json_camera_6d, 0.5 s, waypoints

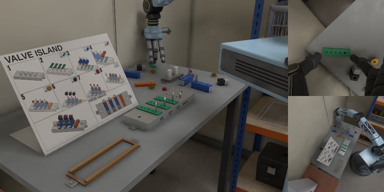R 49 -218 1569, 1 92 39, 17 39 -91, 77, tips 0 -51 176, 30 124 157, 0 49 178, -30 122 160. Base. Camera 460, -1 -92 -39
{"arm": {"position": [0.049, -0.218, 1.569], "rotation": [0.986, -0.072, 0.152, 0.168, 0.385, -0.907], "gripper": 0.077, "thumb": [0.000, -0.051, 0.176], "index": [0.030, 0.124, 0.157], "middle": [0.000, 0.049, 0.178], "ring": [-0.030, 0.122, 0.160]}, "base": [0.000, 0.000, 0.000]}

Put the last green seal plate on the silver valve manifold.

{"arm": {"position": [0.047, -0.205, 1.572], "rotation": [0.986, -0.072, 0.151, 0.167, 0.389, -0.906], "gripper": 0.076, "thumb": [0.000, -0.051, 0.175], "index": [0.030, 0.124, 0.158], "middle": [0.000, 0.050, 0.178], "ring": [-0.030, 0.125, 0.157]}, "base": [0.001, 0.000, 0.000]}
